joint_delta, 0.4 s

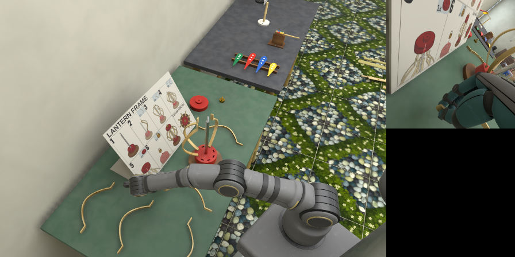R joints -34 70 3 51 142 -79 -61, 532 212 43, -8 -3 -100, 32 -95 0, 0, tips 14 34 104, 21 44 105, 6 45 105. Torso joints 583. Base. Camera 49 503 1066, 46 -44 -77, -69 -72 0

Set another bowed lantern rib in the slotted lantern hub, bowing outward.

R501485503507499491496500t505528485i495485492m498486492 B500500500
